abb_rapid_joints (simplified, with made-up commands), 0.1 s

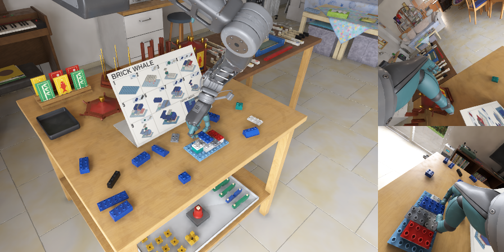R joints 45 60 -108 102 -104 68 49, 187 -340 49, 5 -8 -100, -100 -1 -5, 18, tips 17 22 106, 18 64 108, 6 44 64, -10 42 58. L joints 69 17 -84 112 34 -97 88, 457 -51 378, 0 0 -100, -100 0 0, 96, tips 15 12 123, 21 -106 124, 4 -106 125, -13 -107 122. Torso joints 537. Base. Camera -375 -932 747, 51 59 -62, 76 -65 0
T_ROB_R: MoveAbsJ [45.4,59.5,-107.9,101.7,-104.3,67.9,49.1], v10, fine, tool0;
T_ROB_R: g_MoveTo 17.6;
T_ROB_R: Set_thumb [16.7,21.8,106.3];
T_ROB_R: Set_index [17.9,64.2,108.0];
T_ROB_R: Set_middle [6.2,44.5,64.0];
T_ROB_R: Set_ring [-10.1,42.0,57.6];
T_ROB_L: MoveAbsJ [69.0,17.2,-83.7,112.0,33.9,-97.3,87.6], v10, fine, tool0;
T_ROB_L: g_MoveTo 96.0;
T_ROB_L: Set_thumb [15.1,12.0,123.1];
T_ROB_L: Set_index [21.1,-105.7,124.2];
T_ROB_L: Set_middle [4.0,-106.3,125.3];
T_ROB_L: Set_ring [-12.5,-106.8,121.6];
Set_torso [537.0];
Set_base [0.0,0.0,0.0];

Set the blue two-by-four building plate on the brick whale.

T_ROB_R: MoveAbsJ [44.5,57.9,-108.0,99.4,-104.0,67.7,49.3], v100, fine, tool0;
T_ROB_R: g_MoveTo 2.2;
T_ROB_R: Set_thumb [16.5,23.6,105.1];
T_ROB_R: Set_index [17.9,59.7,106.1];
T_ROB_R: Set_middle [6.2,44.5,63.9];
T_ROB_R: Set_ring [-10.0,41.3,58.3];
Set_base [0.1,0.0,0.0];
